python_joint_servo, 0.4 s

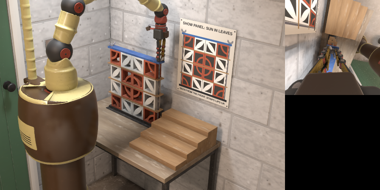R joints 4 23 26 76 0 55 66, 681 -41 471, -1 0 -100, -94 -35 1, 18. Torso joints 410. Base. Camera -917 -1638 1255, 61 67 -41, 74 -67 1
arm.servo_j([0.062, 0.408, 0.460, 1.321, -0.006, 0.956, 1.159])
arm.gripper.move(0.018)
torso.move(0.410)
base.move(0.000, 0.000, 0.000)

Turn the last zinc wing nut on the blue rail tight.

arm.servo_j([0.066, 0.404, 0.462, 1.325, 0.003, 0.950, 1.185])
arm.gripper.move(0.050)
